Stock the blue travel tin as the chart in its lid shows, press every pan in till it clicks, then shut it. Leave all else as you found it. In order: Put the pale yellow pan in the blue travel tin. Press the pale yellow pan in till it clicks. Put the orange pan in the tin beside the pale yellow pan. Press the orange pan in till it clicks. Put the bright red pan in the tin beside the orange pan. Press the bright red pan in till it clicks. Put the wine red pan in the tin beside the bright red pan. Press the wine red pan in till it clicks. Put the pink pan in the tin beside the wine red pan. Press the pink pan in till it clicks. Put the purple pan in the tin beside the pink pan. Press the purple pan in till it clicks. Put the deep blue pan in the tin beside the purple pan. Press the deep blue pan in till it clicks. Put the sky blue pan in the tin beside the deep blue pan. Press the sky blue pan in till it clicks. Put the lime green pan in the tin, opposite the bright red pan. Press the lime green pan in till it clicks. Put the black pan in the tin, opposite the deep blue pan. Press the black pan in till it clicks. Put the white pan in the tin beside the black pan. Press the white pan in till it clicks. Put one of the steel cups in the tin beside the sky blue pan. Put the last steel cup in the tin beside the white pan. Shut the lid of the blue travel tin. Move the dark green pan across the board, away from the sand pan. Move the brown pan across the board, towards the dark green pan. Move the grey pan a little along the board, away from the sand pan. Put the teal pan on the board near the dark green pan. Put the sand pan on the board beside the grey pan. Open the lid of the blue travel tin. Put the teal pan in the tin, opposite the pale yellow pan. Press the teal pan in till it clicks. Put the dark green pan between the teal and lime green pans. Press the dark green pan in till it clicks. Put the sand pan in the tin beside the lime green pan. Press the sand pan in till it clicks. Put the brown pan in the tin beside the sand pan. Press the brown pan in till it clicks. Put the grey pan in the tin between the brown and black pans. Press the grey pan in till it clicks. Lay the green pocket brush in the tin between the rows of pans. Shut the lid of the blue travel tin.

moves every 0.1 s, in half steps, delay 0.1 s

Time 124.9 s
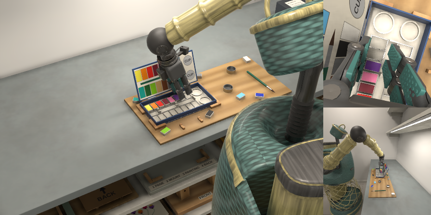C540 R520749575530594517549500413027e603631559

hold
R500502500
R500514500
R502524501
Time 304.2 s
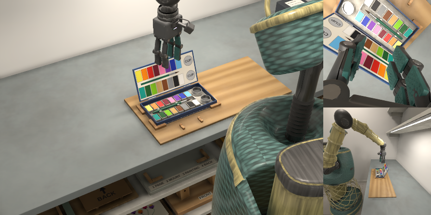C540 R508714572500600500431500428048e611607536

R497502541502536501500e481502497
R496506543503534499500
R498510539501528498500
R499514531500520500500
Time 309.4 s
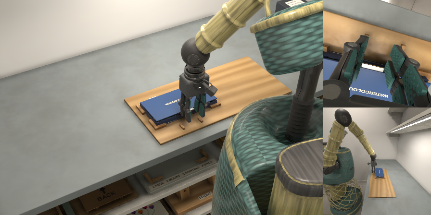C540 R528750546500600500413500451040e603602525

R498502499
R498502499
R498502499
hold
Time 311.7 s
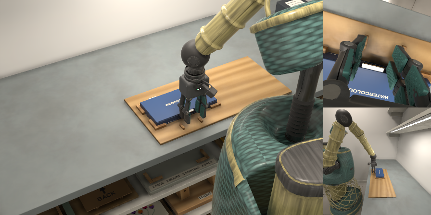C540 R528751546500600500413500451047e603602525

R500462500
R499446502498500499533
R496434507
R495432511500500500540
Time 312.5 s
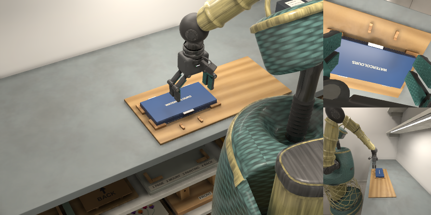C540 R526729550500600500413500451111e616597521

R493486510
R496492507
hold
hold
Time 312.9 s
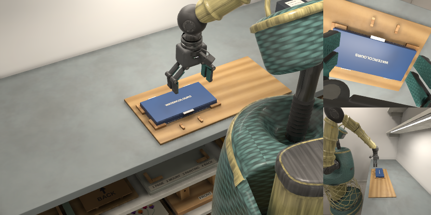C540 R525726552500600500413500451111e617597521

R500500500
hold
hold
hold
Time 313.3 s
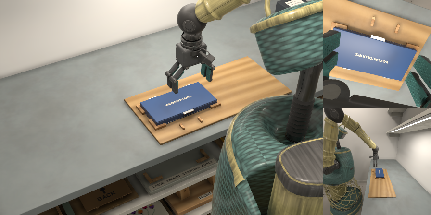C540 R525726552500600500413500451111e617597521

hold
hold
hold
hold
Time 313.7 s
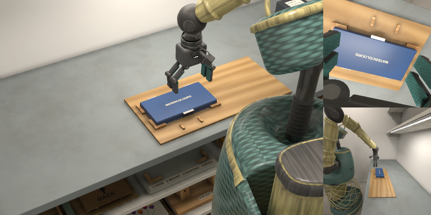C540 R525726552500600500413500451111e617597521

done
